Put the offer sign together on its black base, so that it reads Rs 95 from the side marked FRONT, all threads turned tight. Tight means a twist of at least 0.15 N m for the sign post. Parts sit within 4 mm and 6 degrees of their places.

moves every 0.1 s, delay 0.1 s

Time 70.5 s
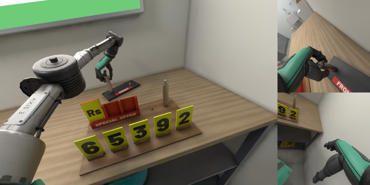C532 R578521219500600499532501595096t515488623i521606624m504606625r487607622l472604602e586527134 L442561395502600501598498520020t515471624i524435626m506436625r490460566l479461560e444522318 E530518

Lt502477491i498511496m500510495l501500497
L500499500500501500500t502478492r500500497
L499498501501512500500t502481494m500509497r500500497l501499497
L499497501501524500500t502484495i499510497m500507497e459489494
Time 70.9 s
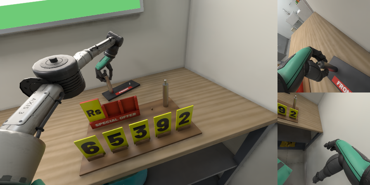C533 R578521219500600499532501595096t515488623i521606624m504606625r487607622l472604602e586527134 L442561395502600501599498515017t514468623i523436625m506437624r491460562l480461556e441521317 E530518

L499497500501532500500t503483494m500508497r500500497l500500498
L499497501501539500500t503479493i499511497m500509496r500500497l500500498
L499497502501547500500t503476491i498512496m500510496l500500498
L499496502501553500500t504475490m500511495r499499498l500499498e448503479
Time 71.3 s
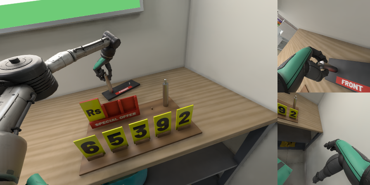C533 R578520219500600499532501595096t515488623i521606624m504606625r487607622l472604602e586527134 L442561394502600500592498462017t514469624i524437625m506437624r491460559l479460553e420519312 E530518

L499496501501556500500t505474490e451507477
L499496502501556500500r499499499l500499499e456511476
L499496502502556500500e463515478
L499495502502556500500m499510496r500499499l500499499e471514481
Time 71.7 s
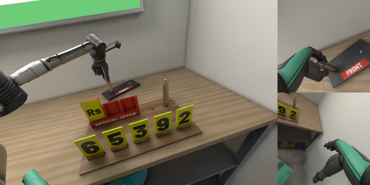C533 R578521219500600499532501595096t515488623i521606624m504606625r487607622l472604602e587527134 L442561394502600497538497408017t515470624i524437625m507438624r490459557l478459552e403523303 E530518

L500496501502556500500e480512486
L500496502502555500500
L500496501502555500500t502474490m500509496r500499499
L500496501501555500500
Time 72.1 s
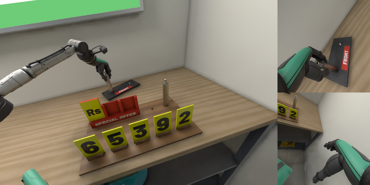C533 R578520219500600499532501595096t515488623i521606624m504606625r487607622l472604602e587527134 L442561394499600497462497408017t517469624i524437625m506438624r490458556l478458551e397527299 E530518

L501496501501556499500
L501496501501552499500
L502497500502545499500
L502497500501539499500
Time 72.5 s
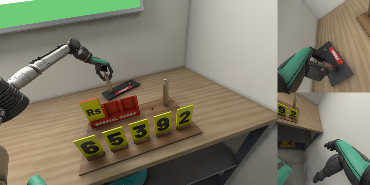C533 R578520219500600499532501595096t515488623i521606624m504606625r487607622l472604602e587527134 L442561394498600498411497455017t517469624i524436625m506438625r490458556l478458551e408526307 E530518

L502497500501528499500
L502498499500514499500
Lt500475490r500499500
L501497499500501500500
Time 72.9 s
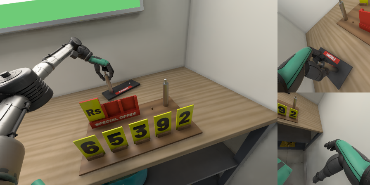C533 R578520219500600499532501595096t515488623i521606624m504606625r487607622l472604602e587527134 L442560394499600499402498479017t516468624i524436625m506438625r490458556l478458551e419525312 E530518

hold
Lt500477491
L502497499500499500500t500488496i499506498m500505498
Lt501500500i500499500m500499500
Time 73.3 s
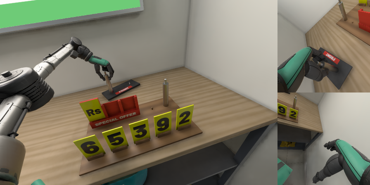C533 R578520219500600499532501595096t515488623i521606624m504606625r487607622l472604602e587527134 L442560394498600499402498479017t516469624i524436625m506438625r490457556l478458551e418525312 E530518

L501497500500493500500t500501500e489496495
L501497500500485500500t500501500i500498500m500498500
L499498500500472500500t500500499i500497500m500497500
L498499500500459500500t500501499i500496500m500496500
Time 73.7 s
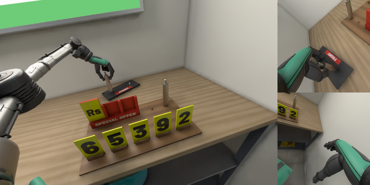C533 R578521219500600499532501595096t515488623i521606624m504606625r487607622l472604602e587527134 L442560395498600498409497459023t515473624i524434625m506435625r490457556l478458551e410525308 E530518

L499499500500451499500t500504500m500496500r500500503l500501503
L500498499500449499500m500497500r500501504
L500498500500448499500r500504505l501502506
L500499500500448499500m500499500r500502505e494497493
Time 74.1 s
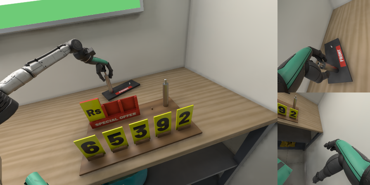C533 R578520219500600499532501595096t515488623i521606624m504606625r487607622l472604602e587527134 L442560395500600497458497409030t515476624i524431625m506431625r490459560l478460555e398527299 E530518

L501500500500448499500r500500504l500500503
L501500500500448500500r500499503l500500502
L500501500499447500500r500500502
L500500500499447500500r500500502e529482518
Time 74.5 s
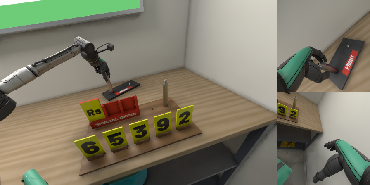C533 R578521219500600499532501595096t515488623i521606624m504606625r487607622l472604602e587527134 L442560395503600499530498405031t515476624i524431625m506431625r490459565l479461559e401524302 E530518

L501500500499447500500r500500501l500500501
L501499499499448500500
L501501499498448500500
L500502499498447500500
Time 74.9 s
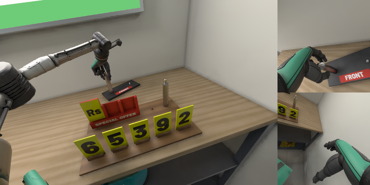C533 R578521219500600499532501595096t515488623i521606624m504606625r487607622l472604602e587527134 L442560395503600501586497450031t515476624i524431625m506431625r490459566l478461560e417519310 E530518

L501502498498452500500e554497519
L501502498498460500500
L501500499498465500500
L501501498499473500500
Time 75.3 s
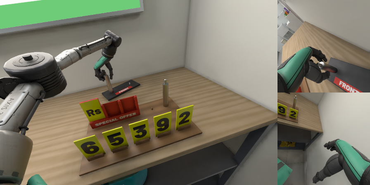C533 R578521219500600499532501595096t515488623i521606624m504606625r487607622l472604602e587527134 L442560395503600501600497508031t515476624i524431625m506431625r490459566l478461560e438519316 E530518

L501501498499486500500
hold
L499500499500500500500
L500499500
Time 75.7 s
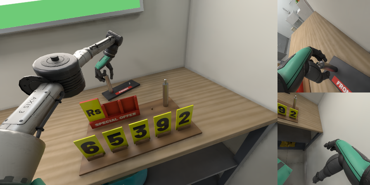C533 R578520219500600499532501595096t515488623i521606624m504606625r487607622l472604602e587527134 L442560394502600501598498521031t515476624i524431625m506431625r490459566l478461560e444521317 E530518

L500499500
hold
Lt500498500i500501500m500501500
Lt500493500i500507500m500507500
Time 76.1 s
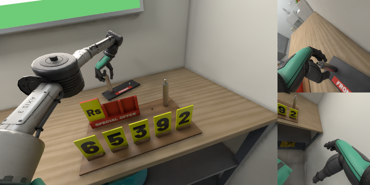C533 R578521219500600499532501595096t515488623i521606624m504606625r487607622l472604602e587527134 L442560395502600501598498521031t515476624i524431625m506431625r490459566l478461560e444521317 E530518

Lt500491500i500508500m500508500
Lt500491498i499503499m500503499r500500499l501500499
Lt502479493i498509497m499508496r500500497l501500498
Lt504466484i497516494m499515492l501500497
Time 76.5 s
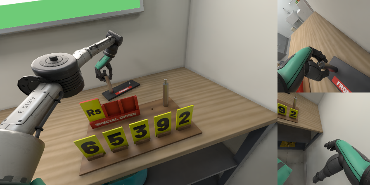C533 R578521219500600499532501595096t515488623i521606624m504606625r487607622l472604602e587527134 L442560395502600501598498520018t515469624i524435625m506436624r490459565l479460559e444521317 E530518

L500499500500501500500t504464482i497518493m499517492r500500497
L499498500500511500500t505464483i497520493m499518492r500500497l500500498
L499498500501524500500l500500498
L499498500501532500500r500500497l500500498
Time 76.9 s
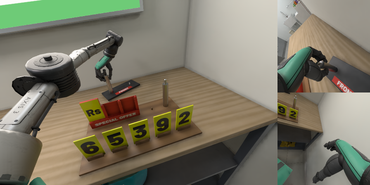C533 R578521219500600499532501595096t515488623i521606624m504606625r487607622l472604602e586527134 L442560395502600501600498505016t515467624i524437625m504437624r490460561l479460556e436519316 E530518

Re500500500 L499497500501538500500t504464482l500499498e452492486
L499497501501546500500r500499497l500499498
L498497501501553500500
L498496501501555501500r499499498l500499498
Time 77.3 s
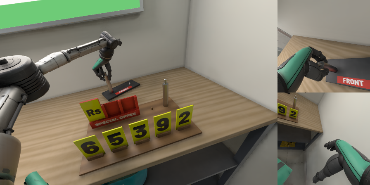C533 R578520219500600499532501595096t515488623i521606624m504606625r487607622l472604602e586527134 L442561394503600499584497445015t515468624i524437625m504438624r491459558l479459553e415519309 E530518

L498496502501555501500e457512477
L498496502501555500500e464511478
L498496502501555500500t504464482r500499499l500499499
L498496502502555500500
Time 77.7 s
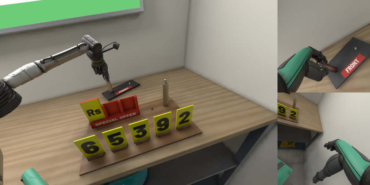C533 R578520219500600499532501595096t515488623i521606624m504606625r487607622l472604602e587527134 L442561394501600497521496402015t516468624i524438625m504438624r490458557l478458552e401524301 E530518

L499496502502555500500
L499496502502554500500t502465483i497517493m502515493r500499499
L500496502502554499500
L501496502501555499500e519496515
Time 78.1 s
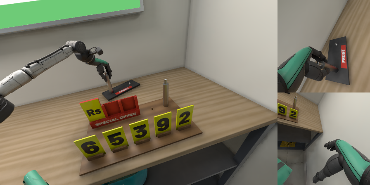C533 R578520219500600499532501595096t515488623i521606624m504606625r487607622l472604602e587527134 L442561394499600497447497415015t522467624i523436625m505440624r490457556l478458551e399527300 E530518

L502497501501552499500t494467484i497520493m500512494e528492522
L503497499501547499500t490468484i498521492
L503497498501541500500t487469485m501509495
L504497498500527500500t485470485
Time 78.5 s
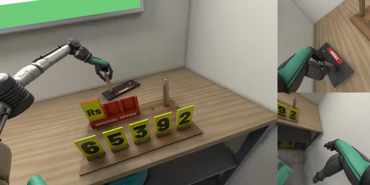C533 R578520219500600499532501595096t515488623i521606624m504606625r487607622l472604602e587527133 L441561395498600499406498465011t528465623i524434626m504444623r490457555l478458551e412525309 E530518

L504497497500513500500t483472486m502506496
Lt480473487i496521492m501503497
Li496520492
L504497496499501500500t484478491i497516494m501502498
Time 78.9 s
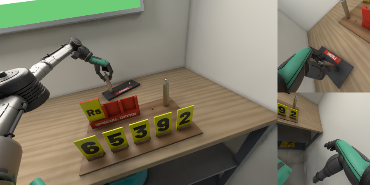C533 R578520219500600499532501595096t515488623i521606624m504606625r487607622l472604602e587527133 L441561395498600500403498475010t529464622i524434625m504445623r490457555l478458551e417525311 E530518

Lt494492498i500507498m501501499
Lt500501500i501500500m500499500
Lt500501500i501499500
Lt499501500i500498500m500497500
Lt499501499i500497500m500497500
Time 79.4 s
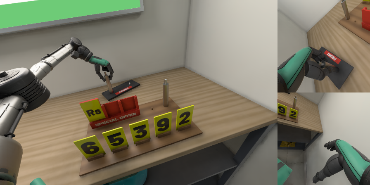C533 R578521219500600499532501595096t515488623i521606624m504606625r487607622l472604602e587527134 L442561395499600499403498476016t530468623i525433625m504443624r490457555l478458551e417525311 E530518

Lt498504500i500495500m500494500r500500501l500500501
Lt492512501i499491500m501485501r500502504l501502503
L499500500t488513502i499493500m502483501r500503505l501503506
Lt489508501i499498500m502490501r500502506l500501503
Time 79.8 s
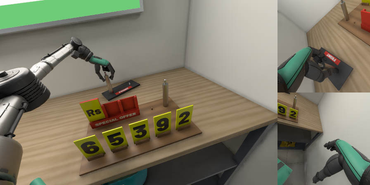C533 R578521219500600499532501595096t515488623i521606624m504606625r487607622l472604602e587527134 L442560395498600499403498476037t523478624i525424625m505428624r490459559l479460554e417525311 E530518

Ll501502503
Lt497500500l501501503
Lt498500500r500500502
Lr500500502
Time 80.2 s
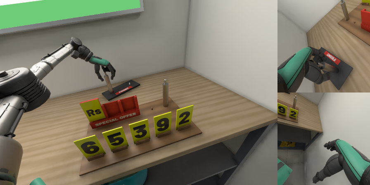C533 R578521219500600499532501595096t515488623i521606624m504606625r487607622l472604602e587527134 L442560395498600499403498476041t516481624i524425625m506425625r490460564l479461558e417525311 E530518

Lr500500502l500500501
Lr500500502l500500501
hold
L500499500t500503500i500497500m500498500
L499493498500498500500t500508500i500492500m500492500
L498486496500496500500t500512500i500488500m500488500
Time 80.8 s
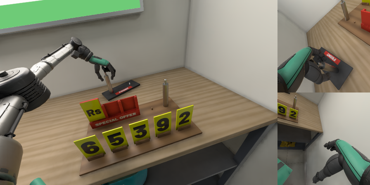C533 R578521219500600499532501595096t515488623i521606624m504606625r487607622l472604602e587527134 L442560394498600499403498475047t515484624i524422625m506422625r490460566l479461559e416524311 E530518

L496474492500493500500t500510500
L494464489500489499500
L493462485500486499500
L492468483500484500500e472494479
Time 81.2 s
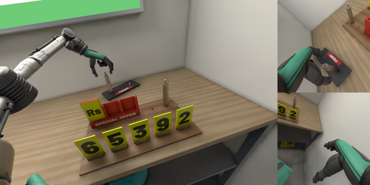C533 R578521219500600499532501595096t515488623i521606624m504606625r487607622l472604602e587527134 L440547390499600499408499461065t515493624i524413625m506413625r490460566l479461559e408522306 E530518

L491479482499482500500
L491489482499482500500
L491500482499482500500
L492509482500482499500
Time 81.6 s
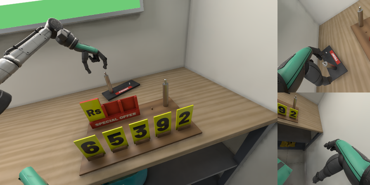C533 R578521219500600499532501595096t515488623i521606624m504606625r487607622l472604602e587527134 L437542383499600498421498439066t515494624i524413625m506413625r490460566l479461559e396524297 E530518

L492517482500482499500
L492522482500482499500
L492527482500482500500
L492530482499482500500
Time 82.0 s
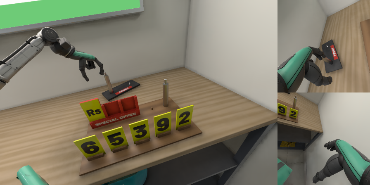C533 R578520219500600499532501595096t515488623i521606624m504606625r487607622l472604602e587527134 L434551375500600499439499421066t515494624i524413625m506413625r490460566l479461559e387533287 E530518

L492531482499483500500
L491531483500483500500
L491529482500482500500
L492525483500482499500e491518478
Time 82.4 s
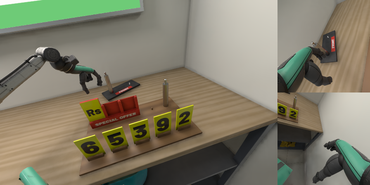C533 R578520219500600499532501595096t515488623i521606624m504606625r487607622l472604602e587527134 L431564368501600499461499408066t515494624i524413625m506413625r490460566l479461559e381542277 E530518

L494519485499485499500e494514484
L495512488499489500500e496510488
L497506493499493501500
hold
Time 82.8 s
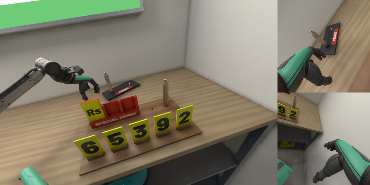C533 R578520219500600499532501595096t515488623i521606624m504606625r487607622l472604602e587527134 L429569363501600498478499403066t515494624i524413625m506413625r490460566l479461559e379546272 E530518

L500501500500500500500
L500500500
hold
hold
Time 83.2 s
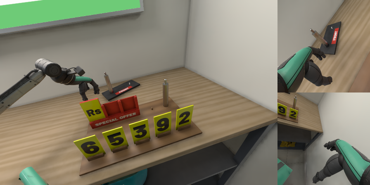C533 R578521219500600499532501595096t515488623i521606624m504606625r487607622l472604602e587527134 L429570363501600498478499402066t515494624i524413625m506413625r490460566l479461559e379546272 E530518

hold
R500498499 L500497500e499495499
R499492498e500493498 L500491499e497480497
R499484498501500500500e500484496 L500483499e495464494
R499477498e500475495 L501476499501500499500e495455494
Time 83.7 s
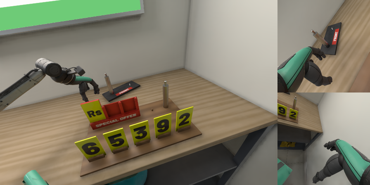C532 R578521220500600500533500595096t515488623i521606624m504606625r487607622l472604602e587528134 L429570364501600498478498403066t515494624i524413625m506413625r490460566l479461559e379543273 E530518

R499471498e501469496 L501469499e496453495
R499472499500500499500e503470498 L500472499e497459497
R500475501e501472497 L501477500e498465499
R501479501e500475496 L501480501e499469499
